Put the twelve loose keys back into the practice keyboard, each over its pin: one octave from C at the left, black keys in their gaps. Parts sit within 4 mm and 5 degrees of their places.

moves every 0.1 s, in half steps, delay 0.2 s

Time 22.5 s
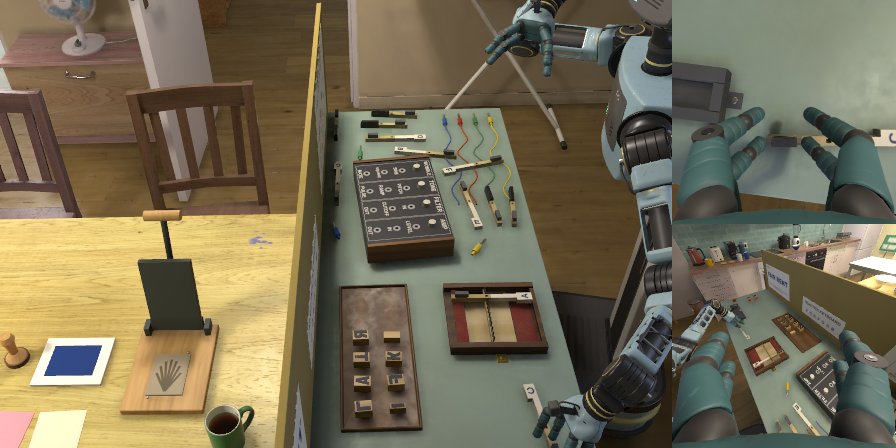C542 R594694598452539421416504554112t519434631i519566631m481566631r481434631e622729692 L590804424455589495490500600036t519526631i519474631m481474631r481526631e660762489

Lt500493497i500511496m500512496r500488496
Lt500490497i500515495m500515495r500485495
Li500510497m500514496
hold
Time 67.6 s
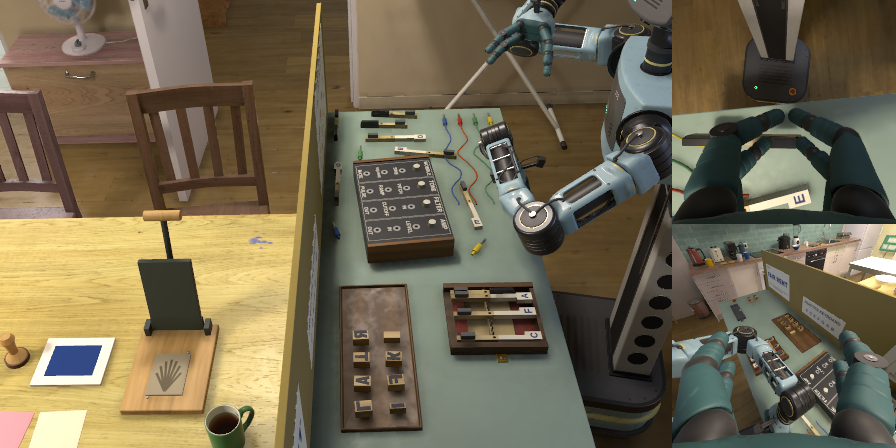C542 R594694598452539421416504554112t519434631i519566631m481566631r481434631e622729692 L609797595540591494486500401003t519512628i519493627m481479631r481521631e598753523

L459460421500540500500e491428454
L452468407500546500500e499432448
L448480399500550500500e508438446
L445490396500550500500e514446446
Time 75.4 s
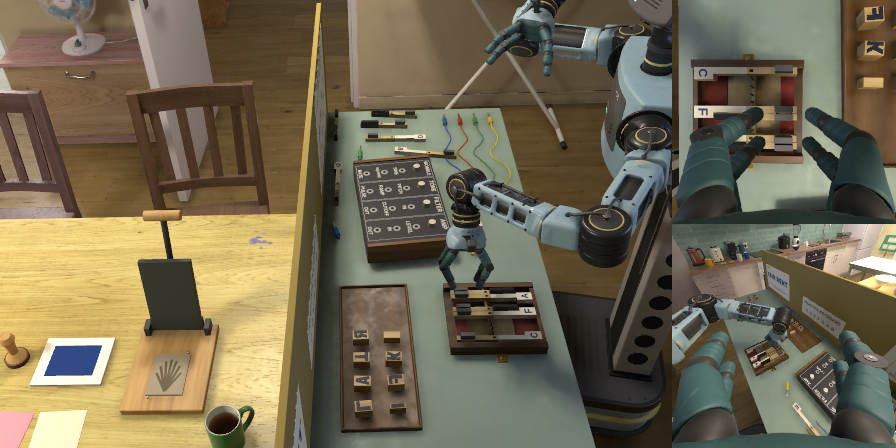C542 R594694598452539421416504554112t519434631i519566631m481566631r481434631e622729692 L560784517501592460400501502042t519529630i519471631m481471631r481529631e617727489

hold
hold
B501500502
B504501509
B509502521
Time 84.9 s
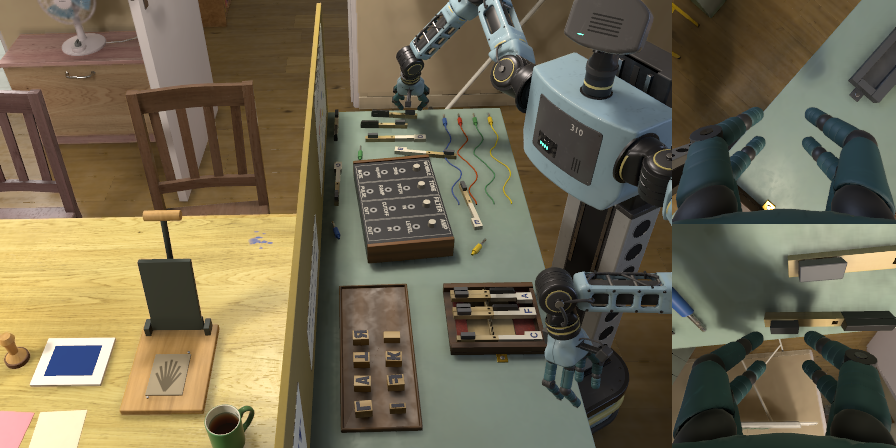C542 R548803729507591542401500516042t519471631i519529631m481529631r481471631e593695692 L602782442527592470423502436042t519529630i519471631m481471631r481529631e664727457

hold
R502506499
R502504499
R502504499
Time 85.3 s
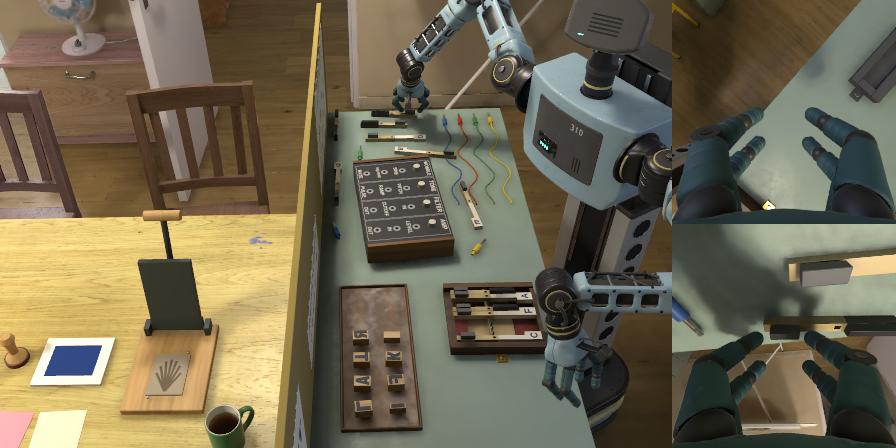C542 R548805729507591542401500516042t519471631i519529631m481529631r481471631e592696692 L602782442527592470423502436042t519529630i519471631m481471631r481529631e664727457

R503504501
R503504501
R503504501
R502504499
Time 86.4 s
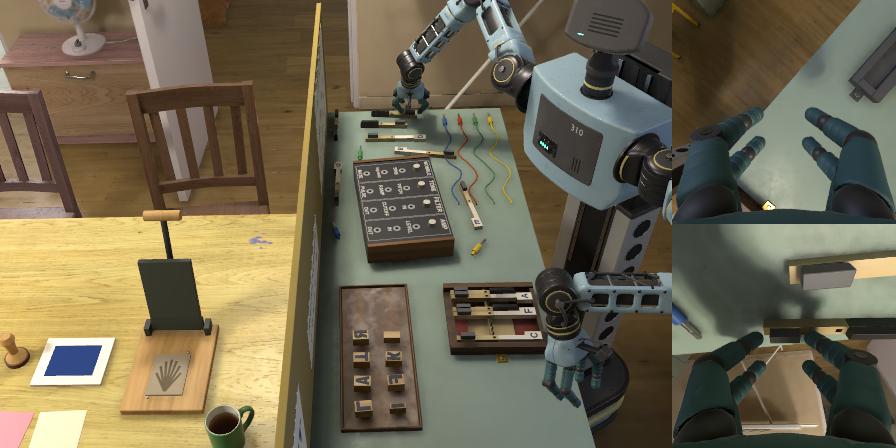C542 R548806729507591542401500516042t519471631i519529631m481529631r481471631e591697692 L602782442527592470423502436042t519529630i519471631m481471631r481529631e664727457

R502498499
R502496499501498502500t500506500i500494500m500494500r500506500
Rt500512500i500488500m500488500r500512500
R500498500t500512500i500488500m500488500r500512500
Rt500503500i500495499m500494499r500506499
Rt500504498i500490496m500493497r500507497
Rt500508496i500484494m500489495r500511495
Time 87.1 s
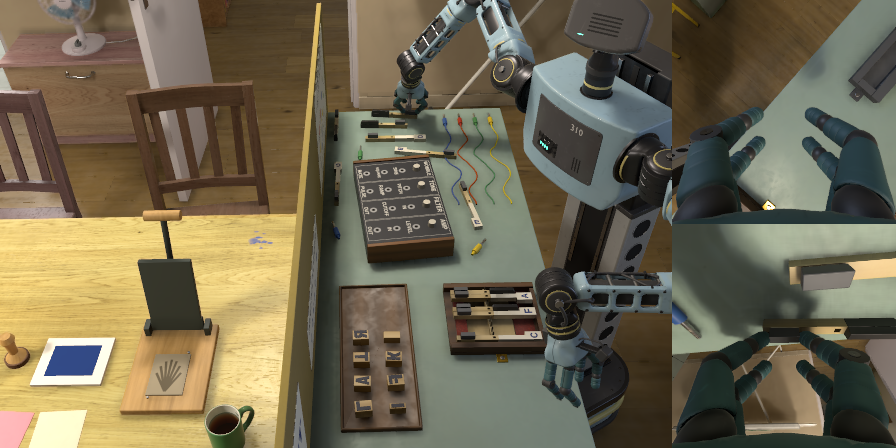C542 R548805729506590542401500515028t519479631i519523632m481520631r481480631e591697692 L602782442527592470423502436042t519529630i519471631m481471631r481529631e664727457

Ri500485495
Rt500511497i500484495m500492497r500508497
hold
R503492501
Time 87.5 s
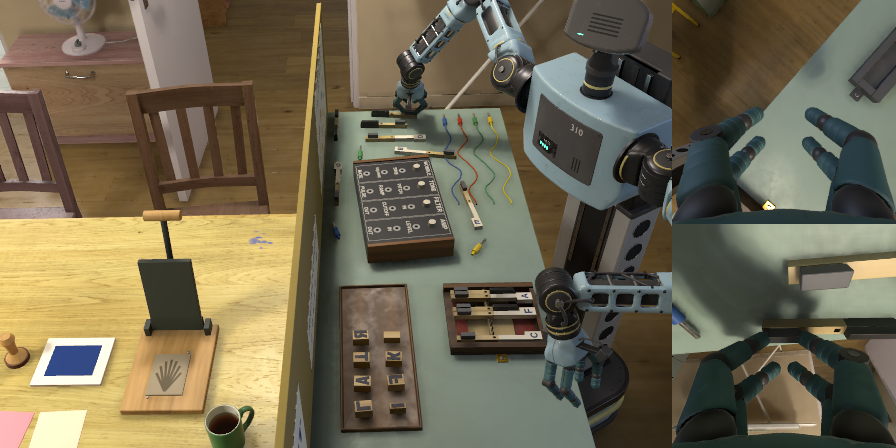C542 R548805729506590542401500515027t519479630i519521631m481509627r481491627e591697692 L602782442527592470423502436042t519529630i519471631m481471631r481529631e664727457

R503484501
R503474501
R503464501
R502462499
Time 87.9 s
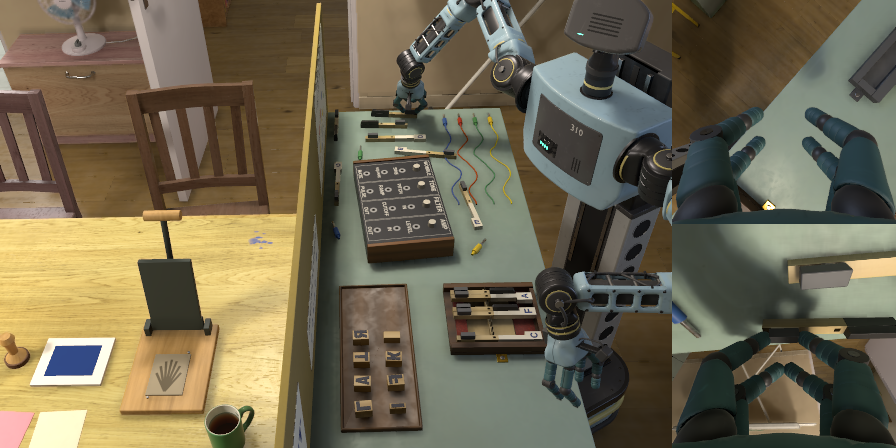C542 R548804729506590542401500515026t519479631i519522631m481507626r481493626e592696692 L602782442527592470423502436042t519529630i519471631m481471631r481529631e664727457

R503466498
R502478499
R503488501
hold
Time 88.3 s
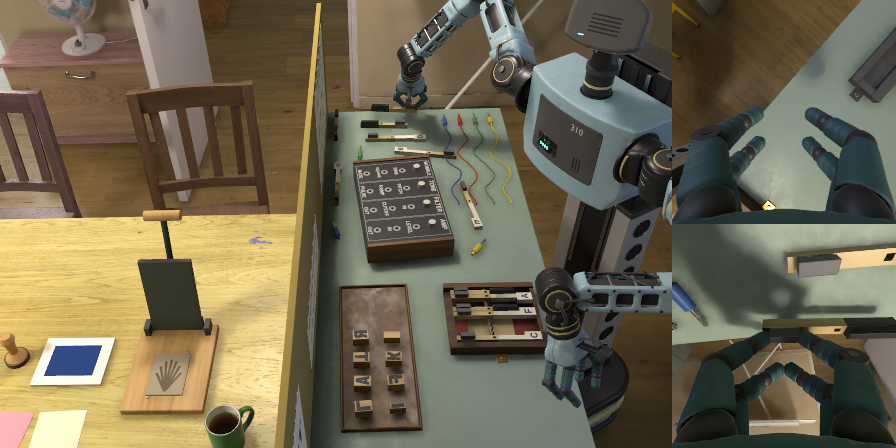C542 R548799729506590542401500515026t519479631i519522631m481507626r481493626e594693691 L602782442527592470423502436042t519529630i519471631m481471631r481529631e664727457

hold
hold
R502490499
R499480496500498500500
R489462481500492500500
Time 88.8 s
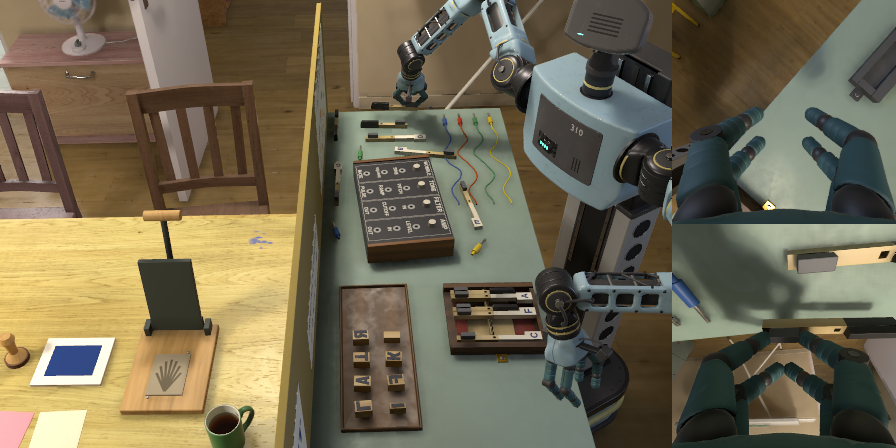C542 R548798729506590542401500515026t519479631i519522631m481507626r481493626e595693691 L602782442527592470423502436042t519529630i519471631m481471631r481529631e664727457

R473446460500482500500
R453436428500468500500
R436436399500456500500
R424450375500446500500
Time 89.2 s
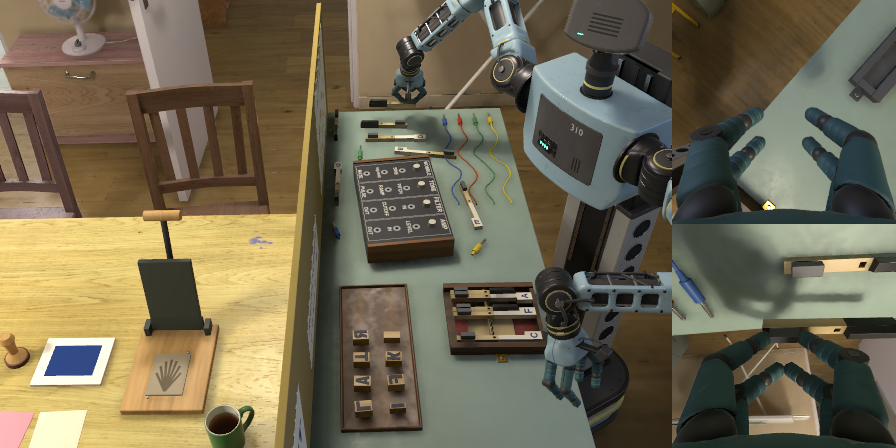C542 R545792726504590543400500510026t519479631i519522631m481507626r481493626e597690690 L602782442527592470423502436042t519529630i519471631m481471631r481529631e664727457

R417464361498438501500
R417482351498434501500
R420492344498430501500
R428498341498430501500e459528511
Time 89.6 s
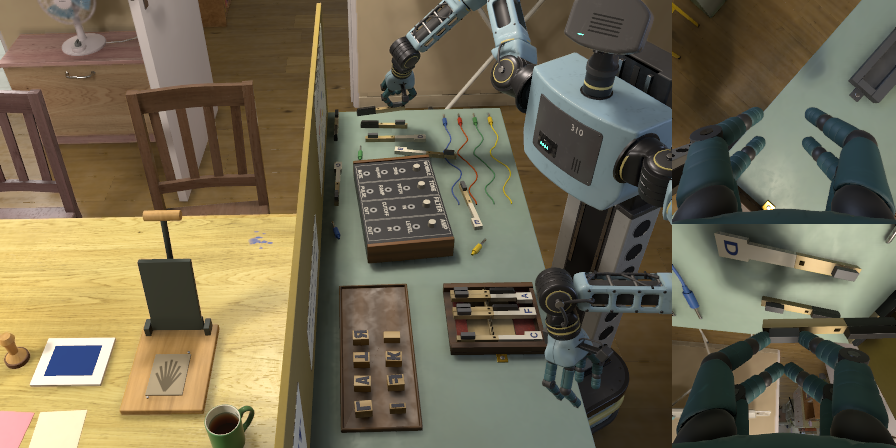C542 R533784706492590542402500481026t519479631i519522631m481507626r481493626e597687688 L602782442527592470423502436042t519529630i519471631m481471631r481529631e664727457

R433500338498428501500
R439500333498428501500
R446500331498426501500
R453498329498424501500
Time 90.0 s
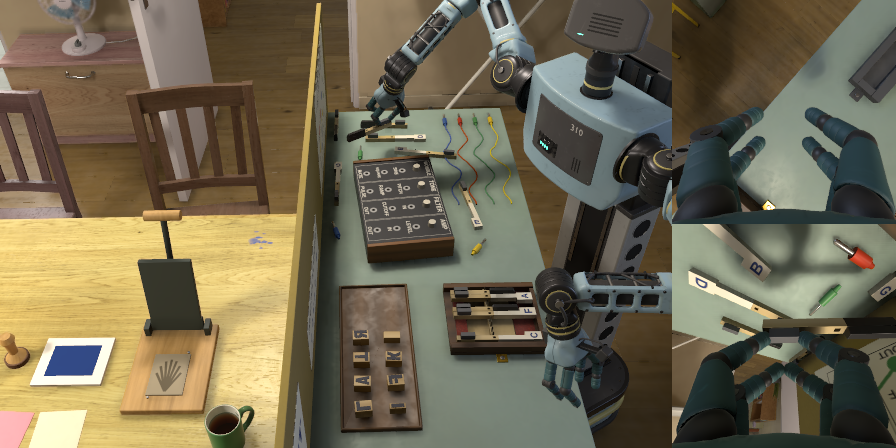C542 R521784681477590536416500446026t519479631i519522631m481507626r481493626e591690689 L602782442527592470423502436042t519529630i519471631m481471631r481529631e664726457

R462500327498424501500
R471498326497424502500
R480500325497422502500
R487498325497422502500
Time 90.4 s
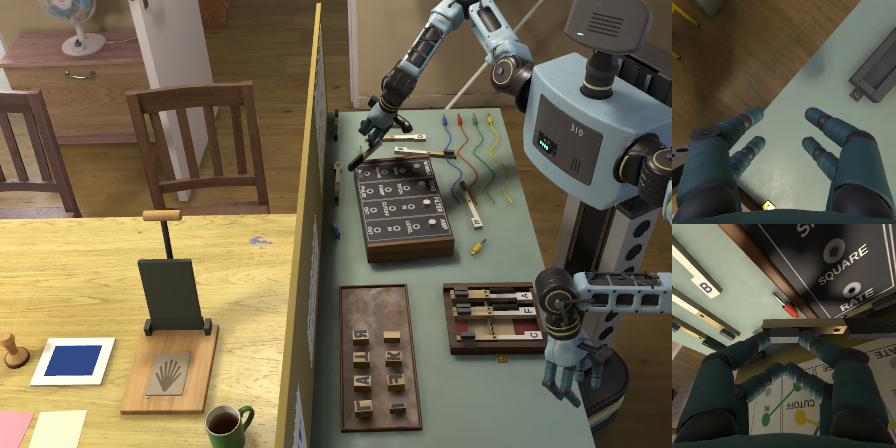C542 R512784651464590522448500414026t519479631i519522631m481507626r481493626e578701690 L602782442527592470423502436042t519529630i519471631m481471631r481529631e664726457

R496500324498422501500
R504498325498422501500
R514498326497422499500
R523498327497422499500
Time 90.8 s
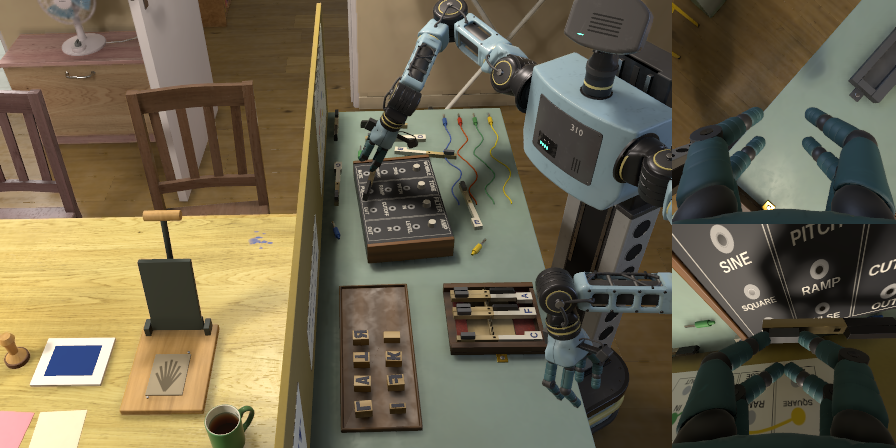C542 R510784626458591507483500401026t519479631i519522631m481507626r481493626e569713689 L603782442527592470423502436042t519529630i519471631m481471631r481529631e664726457

R533498328497424499500e434638414
R541498329498424501500
R551498330498424501500
R560498333498424501500
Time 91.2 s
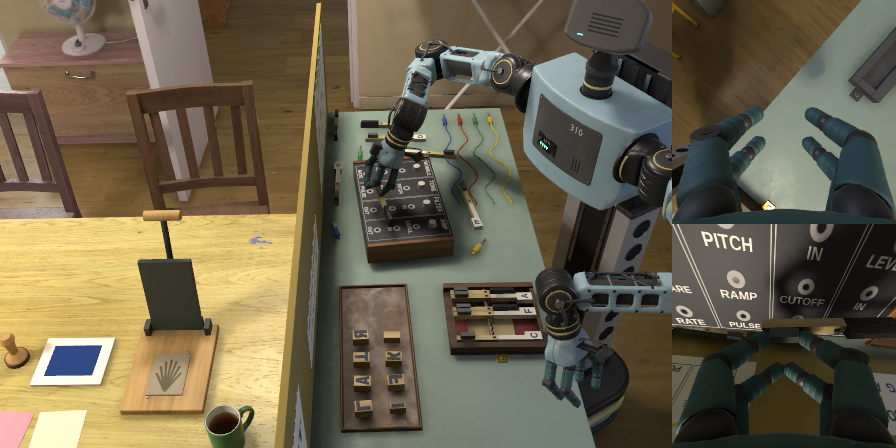C542 R514784599460591489525499403026t519479631i519522631m481507626r481493626e558738680 L602782442527592470423502436042t519529630i519471631m481471631r481529631e664726457

R567498336498424501500
R573498341497426499500
R580498344497428499500
R587498347497428499500
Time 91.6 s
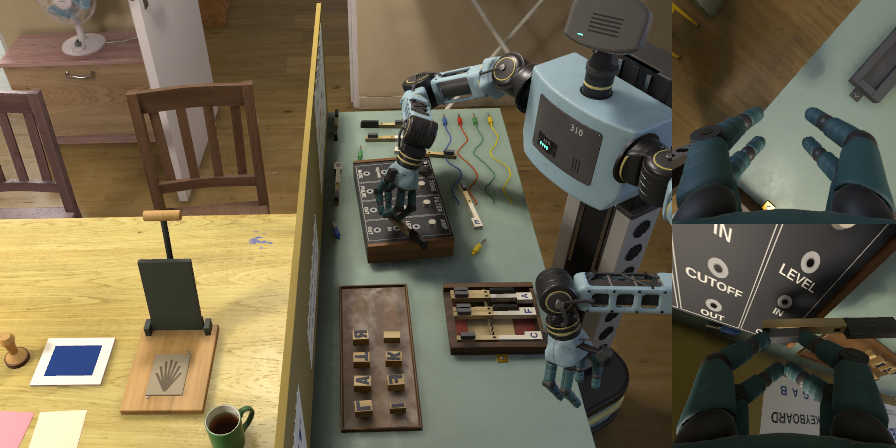C542 R522784572467591474561499421026t519479631i519522631m481507626r481493626e549752662 L603782442527592470423502436042t519529630i519471631m481471631r481529631e664726457

R593498349497430499500
R599498355497430499500
R603502360497432499500
R606510367499436498500
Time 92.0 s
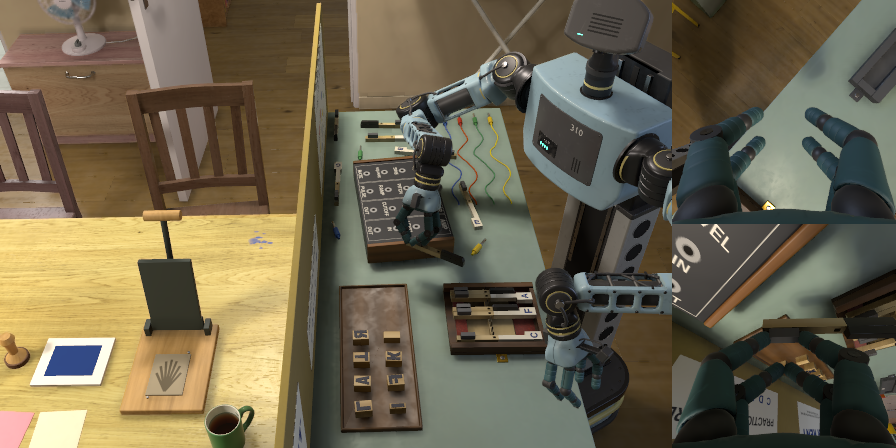C542 R538784544482591462589499455026t519479631i519522631m481507626r481493626e544759637 L603782442527592470423502436042t519529630i519471631m481471631r481529631e664726457

R604522376499440498500
R590534398499450498500
R572542422497460499500
R548540453497474499500
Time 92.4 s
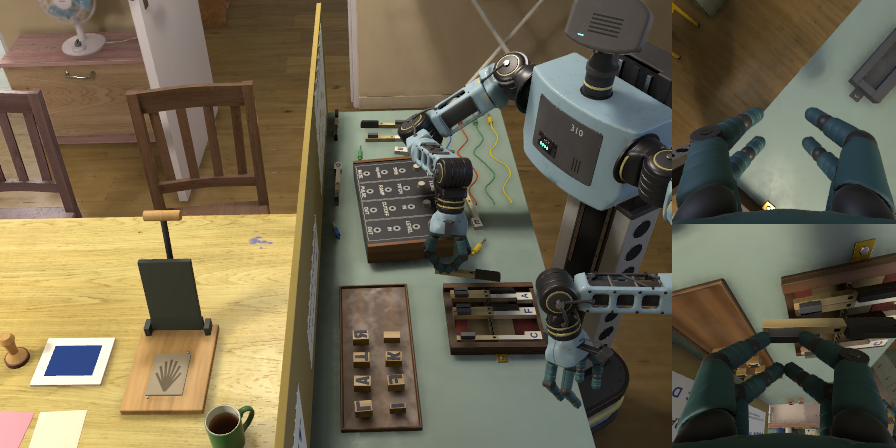C542 R554786523496591459599499487026t519479631i519522631m481507626r481493626e545759618 L603782442527592470423502436042t519529630i519471631m481471631r481529631e664726457

R527532476
R512520492
hold
R501504502
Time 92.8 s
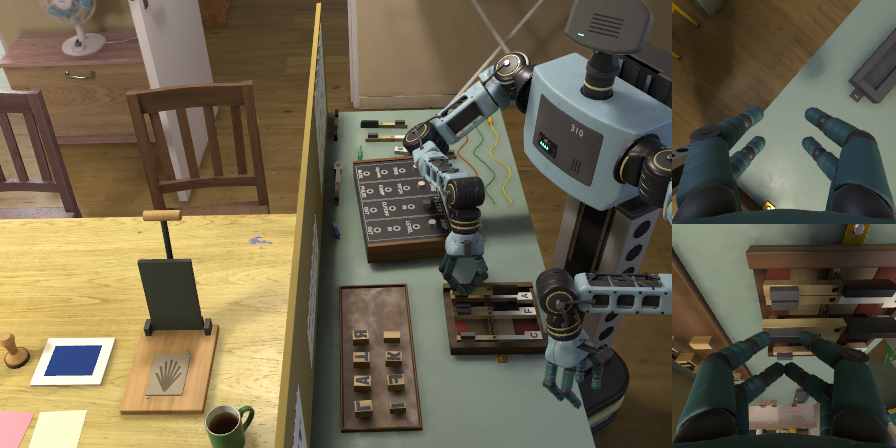C542 R560791517500591458600499498026t519479631i519522631m481507626r481493626e547761613 L603782442527592470423502436042t519529630i519471631m481471631r481529631e664726457

hold
hold
hold
hold
hold
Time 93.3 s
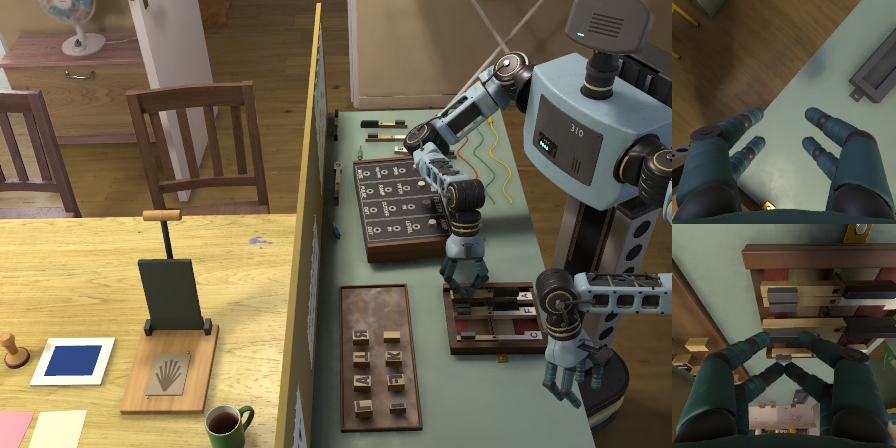C542 R560792517501591457600498498026t519479631i519522631m481507626r481493626e547761613 L603782442527592471423502436042t519529630i519471631m481471631r481529631e664726457

hold
R501498504
R499498506
hold
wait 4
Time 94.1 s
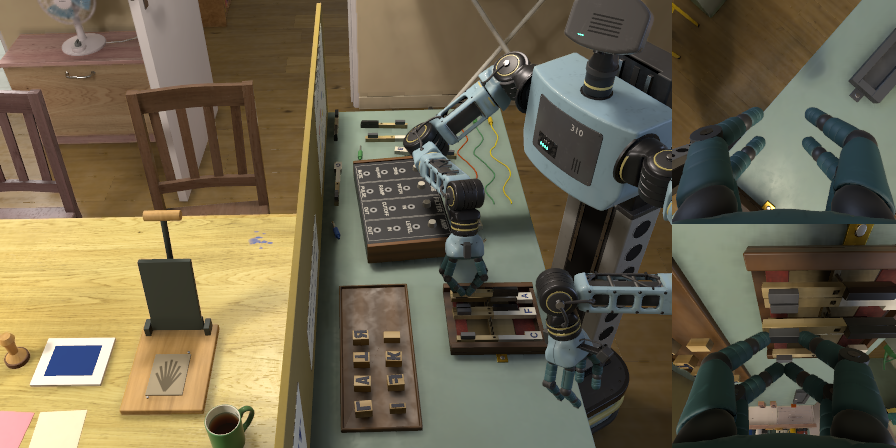C542 R560792517501591457600498498026t519479631i519522631m481507626r481493627e547761614 L603782442527592471423502436042t519529630i519471631m481471631r481529631e664726457

hold
Ri500483494r500501500
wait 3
R501502502501500497500
R501506502
R501512502499498496500
R499514503
R499514503
R499514503501500497500
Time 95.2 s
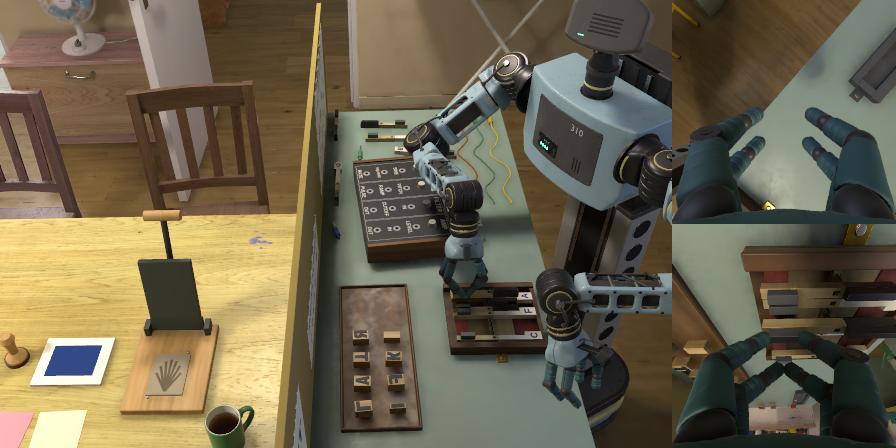C542 R560794517502591458600497498026t519479631i519522631m481507626r481493627e547761614 L603782442527592471423502436042t519529630i519471631m481471631r481529631e664726457

R499514503
R501514504
R502514503
R502514503
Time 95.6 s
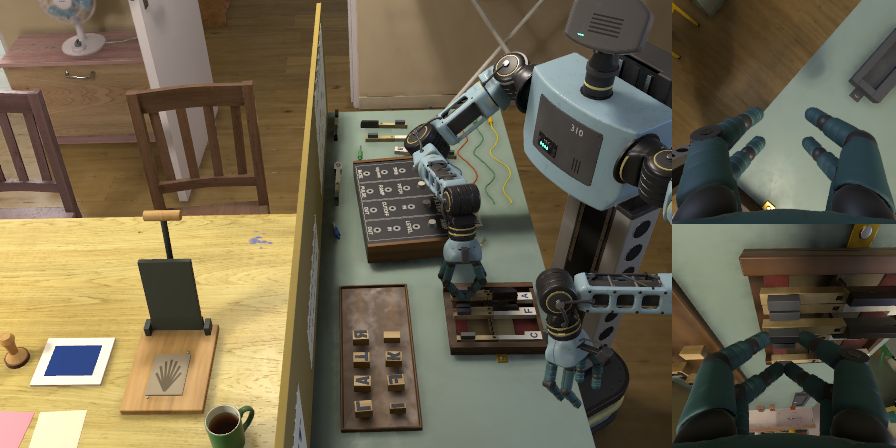C542 R560796517504591458600495499026t519479631i519522631m481507626r481493627e548763614 L603782442527592471423502436042t519529630i519471631m481471631r481529631e664726457

R501514502
R501512502499500503500
R502512503
R502512503499500506500
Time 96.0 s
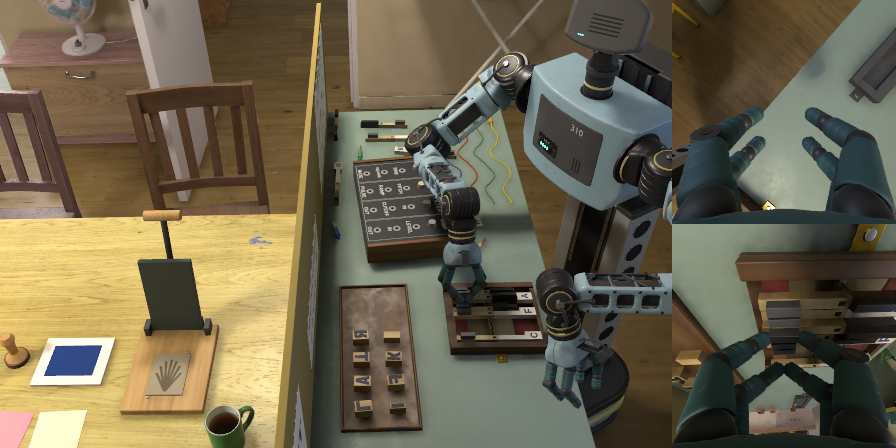C542 R560798517504591458600495499026t519479631i519522631m481507626r481493627e548763615 L603782442527592471423502436042t519529630i519471631m481471631r481529631e664726457

R503510505
hold
hold
hold
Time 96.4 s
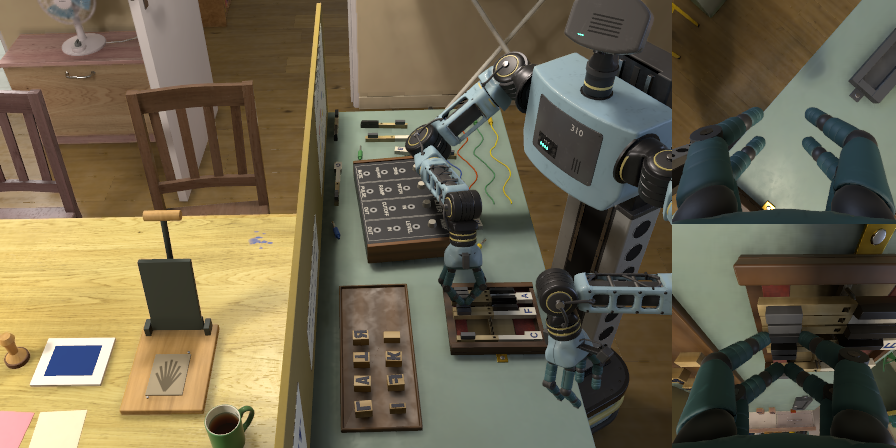C542 R560800517501591458600498499026t519479631i519522631m481507626r481493627e549764615 L603782442527592471423502436042t519529630i519471631m481471631r481529631e664726457

Rt500508498i500484495m500499500
Rt500504499i500493498
Rt500499500i500501500m500501500r500499500
Rt500498500i500503500m500503500r500497500
Rt500496500i500504500m500505500r500495500
Rt500493500i500506500m500513502r500487502
Rt500495500i500504500m500514503r500486503
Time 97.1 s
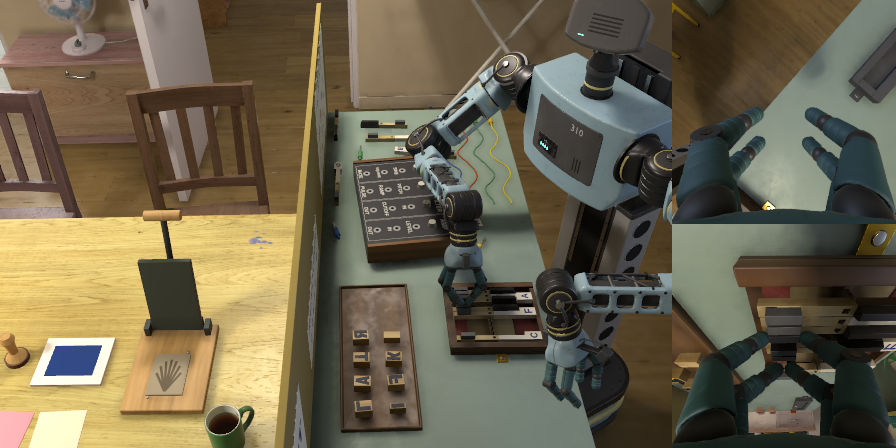C542 R560801517501591458600498499032t519477631i519525631m481510627r481490627e549764615 L603782442527592471423502436042t519529630i519471631m481471631r481529631e664726457

Rt500498500i500501500m500513503r500487503
Rt500499500i500501500m500510502r500490502
R499492503t500499500m500507502r500493502
R499484503r500495501
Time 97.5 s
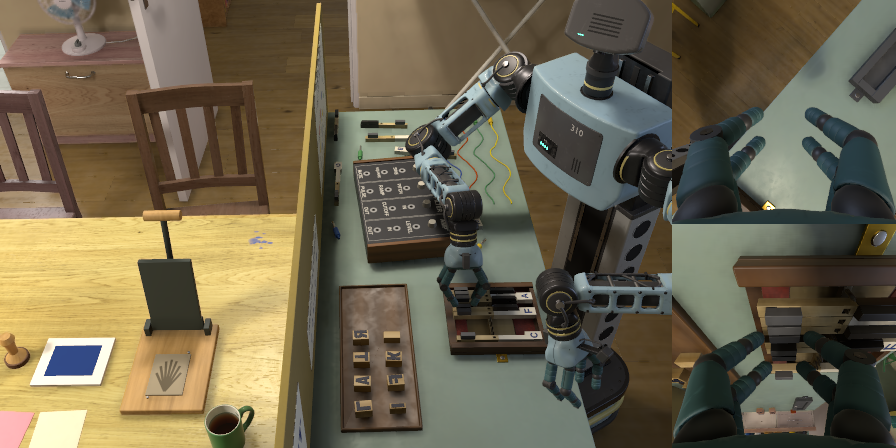C542 R560801517501591458600498499040t519472631i519528631m481524630r481476630e549764615 L603782442527592471423502436042t519529630i519471631m481471631r481529631e664726457

R492468517500504500500m500503501
R480452535500508500500
R461438568501516502500m500501500
R442432600503522501500
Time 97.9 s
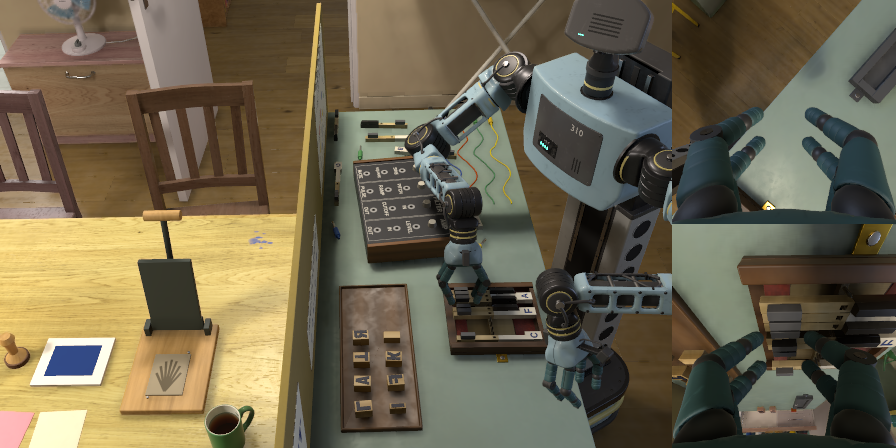C542 R559797519501591457600498497042t519471631i519529631m481529631r481471631e548763617 L603782442527592471423502436042t519529630i519471631m481471631r481529631e664726457

R427438627503528501500
R419450645504532499500
R417468656504534499500
R419484662504534499500
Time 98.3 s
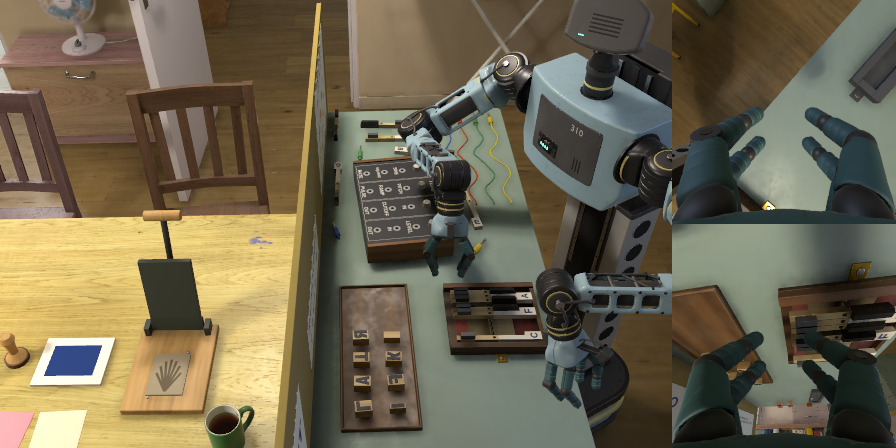C542 R549787536495591458599498484042t519471631i519529631m481529631r481471631e544759632 L603782442527592471423502436042t519529630i519471631m481471631r481529631e664726457

R420496663504536499500
R422500667506536498500
R425502667506536498500
R428504668506536498500
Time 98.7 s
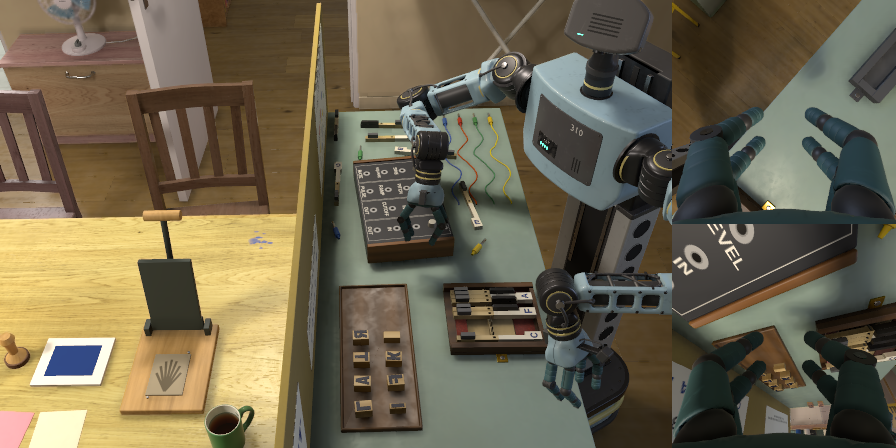C542 R538785558489591461595498468042t519471631i519529631m481529631r481471631e545755650 L603782442527592471423502436042t519529630i519471631m481471631r481529631e664726457

R431504668506536498500
R434502669506538498500
R437500671504538499500
R440500671504536499500
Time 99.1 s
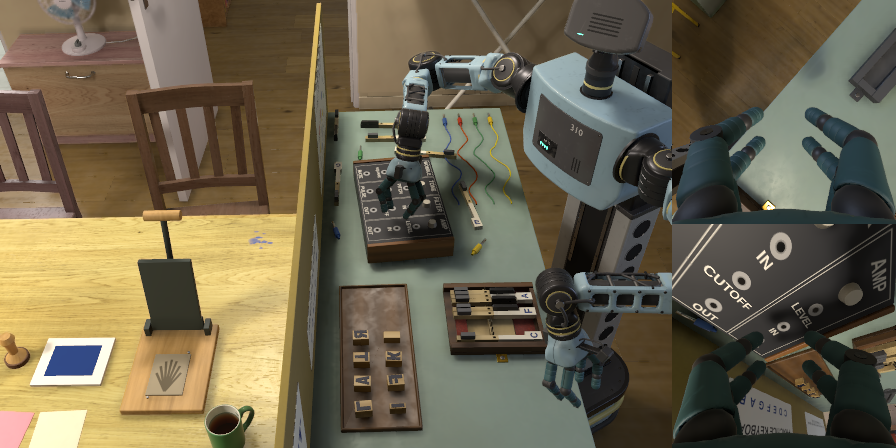C542 R526786584483593466586498450042t519471631i519529631m481529631r481471631e553743674 L603782442527592471423502436042t519529630i519471631m481471631r481529631e664726457

R443500672504536499500
R443500672504536499500e577374532
R446500673504538499500e574394520
R447498674504538499500
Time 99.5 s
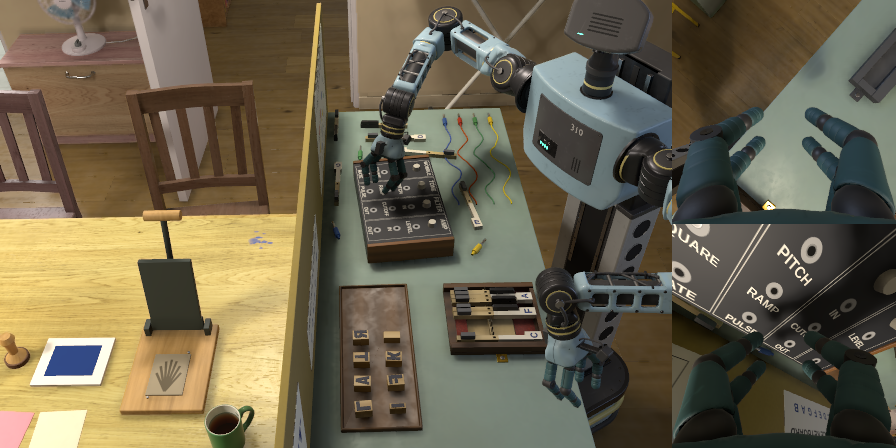C542 R515787614477593473573498432042t519471631i519529631m481529631r481471631e570714689 L603782442527592470423502436042t519529630i519471631m481471631r481529631e664726457

R452498675503538498500
R456500677505538497500
R459500678505538497500
R461502677505538497500
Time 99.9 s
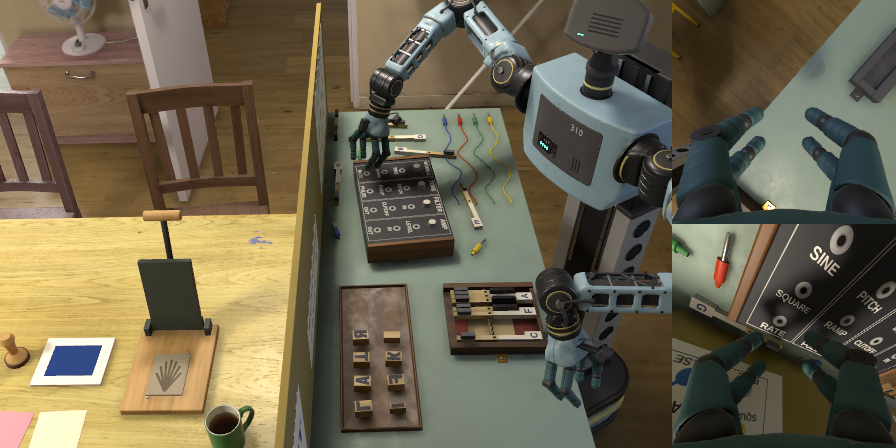C542 R508787638473594478560498420042t519471631i519529631m481529631r481471631e577704691 L603782442527592470423502436042t519529630i519471631m481471631r481529631e664726457

R464500677503538498500
R468500677503538498500
R471502677503538498500
R474502678505538497500
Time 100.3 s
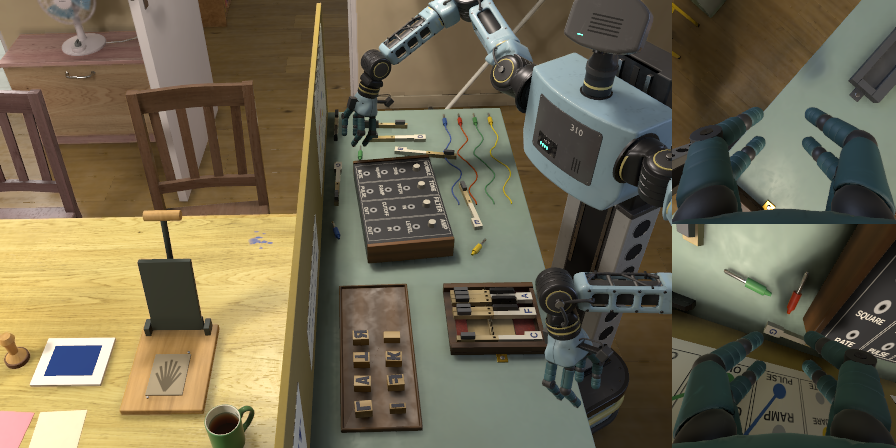C542 R500787669471595486540499408042t519471631i519529631m481529631r481471631e583701692 L602782442527592470423502436042t519529630i519471631m481471631r481529631e664726457

R475506677504540495500
R478512677504540495500
R480526673502538496500
R484540668502536496500
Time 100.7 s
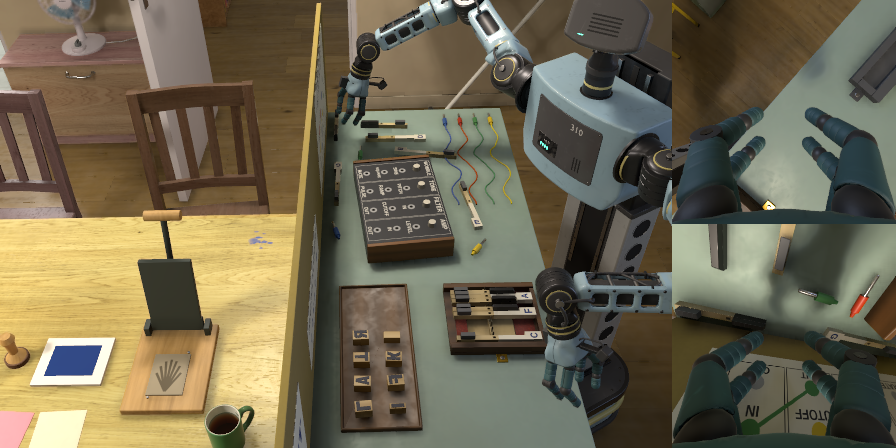C542 R496787694471595492522499402042t519471631i519529631m481529631r481471631e583703693 L602782442527592470423502436042t519529630i519471631m481471631r481529631e664727457

R488554646503532498500
R492560617503526498500
R495554578503518498500
R499542544
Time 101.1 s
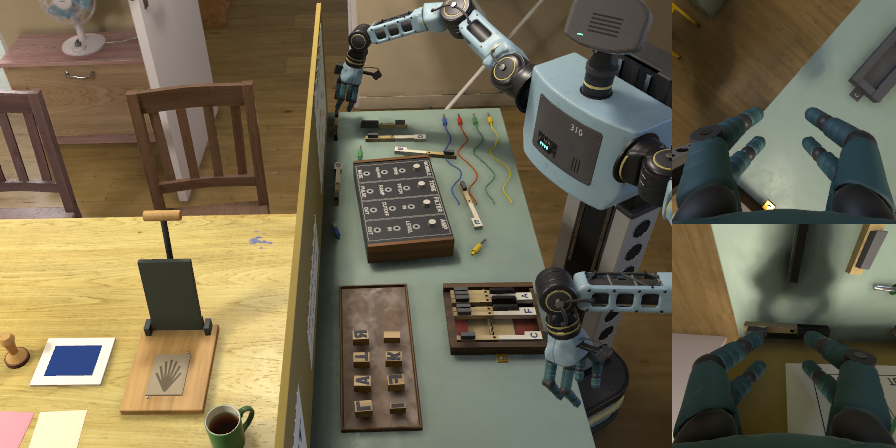C542 R493794722472596498502499400042t519471631i519529631m481529631r481471631e574716692 L602782442527592470423502436042t519529630i519471631m481471631r481529631e664727457

R501526519
hold
hold
hold
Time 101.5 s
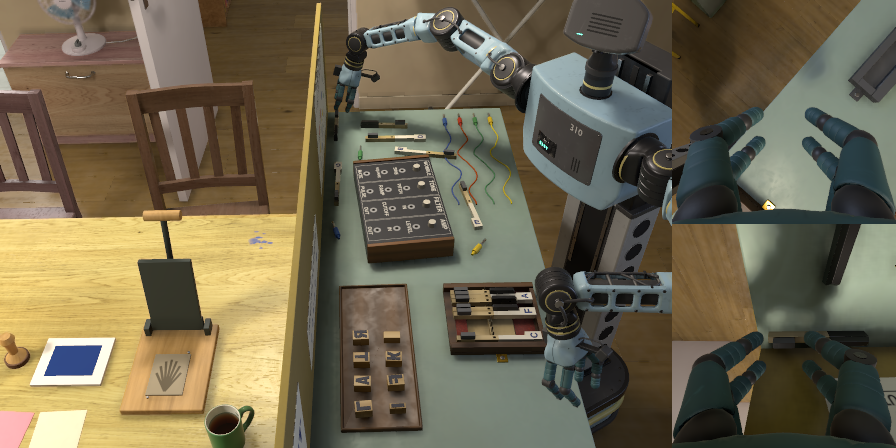C542 R493800728473596500497500400042t519471631i519529631m481529631r481471631e570721690 L602782442527592470423502436042t519529630i519471631m481471631r481529631e664726457

hold
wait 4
R502498496
R504498495
hold
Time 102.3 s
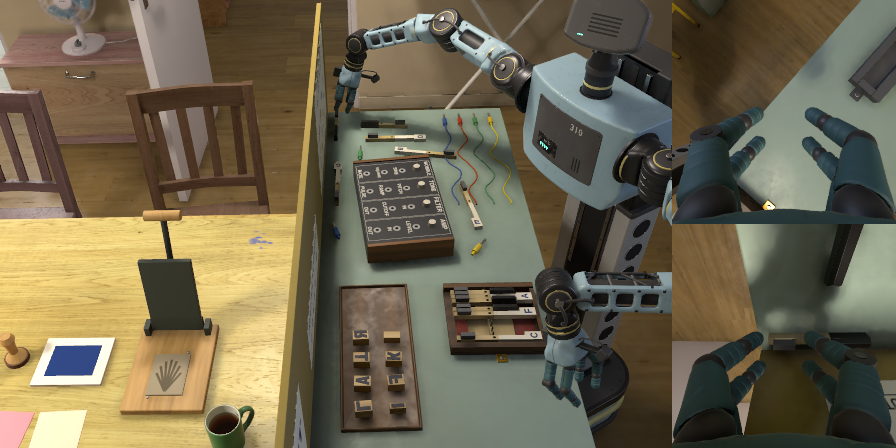C542 R493800728473596501497500400042t519471631i519529631m481529631r481471631e569721690 L602782442527592470423502436042t519529630i519471631m481471631r481529631e664727457

hold
hold
R503510501
R503520501
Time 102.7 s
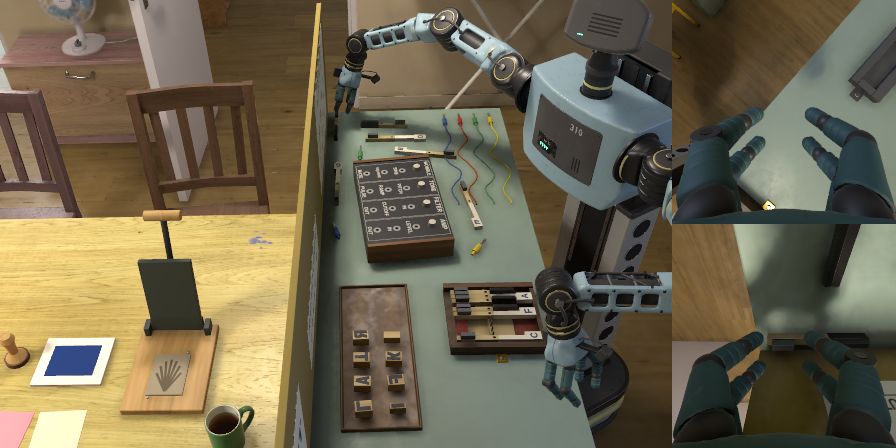C542 R493800728473596501497500400042t519471631i519529631m481529631r481471631e570721690 L602782442527592470423502436042t519529630i519471631m481471631r481529631e664727457

R503532501
R501536502
R503536501
R502530499t500506500i500494500m500494500r500506500
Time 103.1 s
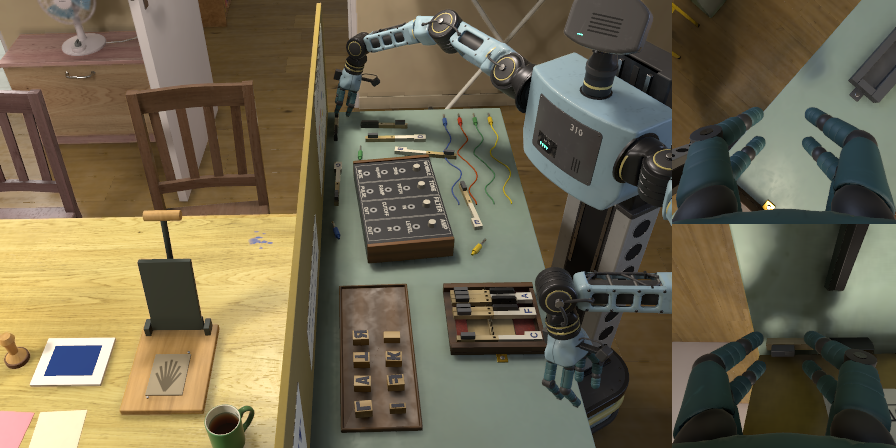C542 R493803728473596501497500400042t519471631i519529631m481529631r481471631e569722690 L602782442527592470423502436042t519529630i519471631m481471631r481529631e664727457

R503518501t500502500i500497500m500498500r500502500
R502510499t500504499i500492498m500492498r500508498
Rt500505500i500494500m500495500r500505500
Rt500504500m500495500
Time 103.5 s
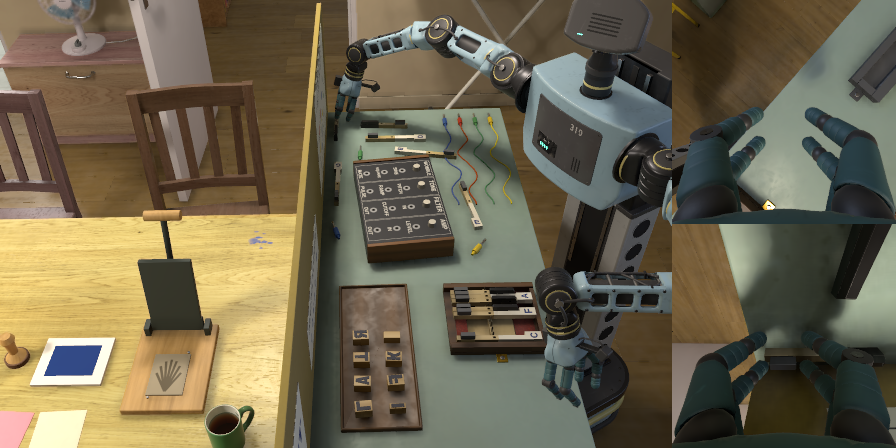C542 R493808728473596501497500400034t519475631i519525631m481525631r481475631e567725689 L602782442527592470423502436042t519529630i519471631m481471631r481529631e664726457

Rt500504501i500496501m500501501r500498501
Rt500504500i500497500
Rt500500499m500497499r500503499
R503498501t500504499i500492498m500490498r500510498
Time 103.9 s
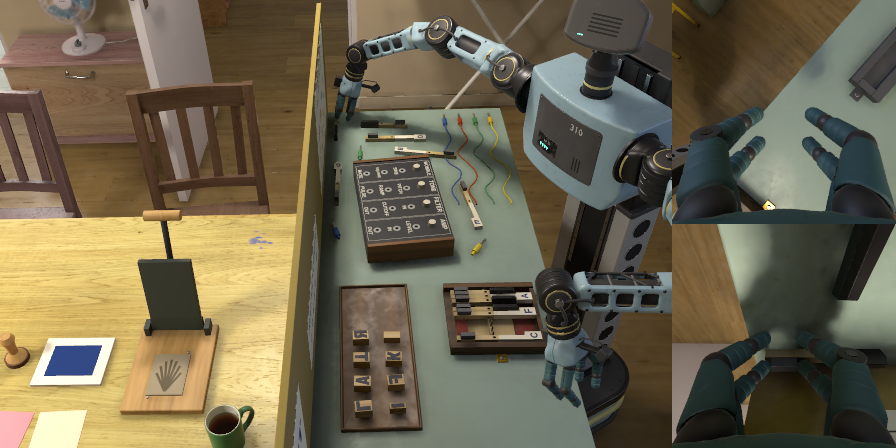C542 R493809728473596501497500400023t519480631i519519631m481523631r481476631e567726689 L602782442527592470423502436042t519529630i519471631m481471631r481529631e664727457

R503492501t500507498i500487496m500484496r500516496
R503484501t500509498i500486495m500483495r500517495
R503472501i500491496r500516495
R502462499t500502499
